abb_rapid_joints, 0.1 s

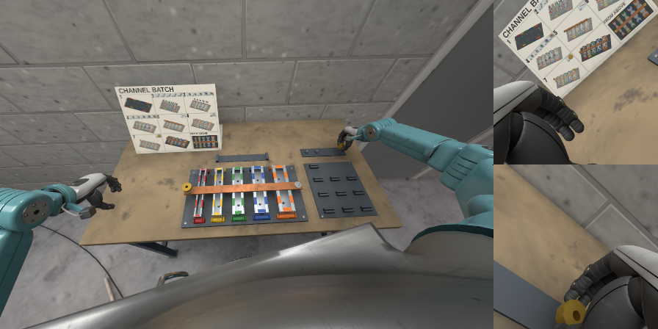R joints 41 63 -58 58 66 -30 22, 493 -584 53, -2 1 -100, 93 -36 -2, 26, tips 16 26 124, 21 65 125, 4 69 125. L joints 2 43 -1 124 35 -76 17, 418 329 161, 1 2 -100, -99 12 -1, 40, tips 15 -21 124, 21 -76 125, 4 -77 125. Torso joints 399. Base. Head -15 55. Camera 109 -18 638, 55 -15 -82, -26 -97 0
T_ROB_R: MoveAbsJ [41.0,62.7,-58.2,58.2,65.8,-30.0,22.1], vmax, fine, tool0;
T_ROB_R: g_MoveTo 25.9;
T_ROB_R: Set_thumb [15.9,25.9,124.0];
T_ROB_R: Set_index [21.3,64.9,124.8];
T_ROB_R: Set_middle [4.2,68.6,125.0];
T_ROB_L: MoveAbsJ [1.8,43.0,-1.4,124.0,34.5,-76.1,17.2], vmax, fine, tool0;
T_ROB_L: g_MoveTo 40.3;
T_ROB_L: Set_thumb [15.5,-20.9,124.0];
T_ROB_L: Set_index [20.9,-75.8,125.2];
T_ROB_L: Set_middle [4.1,-76.6,125.2];
Set_torso [398.8];
Set_base [0.0,0.0,0.0];
Set_head [-15.0,55.0];

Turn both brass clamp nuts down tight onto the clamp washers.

T_ROB_R: MoveAbsJ [37.0,68.2,-56.5,66.2,88.4,-30.0,-10.2], vmax, fine, tool0;
T_ROB_R: g_MoveTo 10.9;
T_ROB_R: Set_thumb [16.4,42.9,119.5];
T_ROB_R: Set_index [20.3,55.4,122.3];
T_ROB_R: Set_middle [4.2,61.1,123.0];
T_ROB_L: MoveAbsJ [16.3,32.8,-16.6,121.9,20.8,-92.7,29.1], vmax, fine, tool0;
T_ROB_L: g_MoveTo 45.5;
T_ROB_L: Set_thumb [15.3,-16.4,124.0];
T_ROB_L: Set_index [20.9,-76.8,125.8];
T_ROB_L: Set_middle [4.1,-77.1,125.9];
Set_base [-0.1,0.1,0.0];
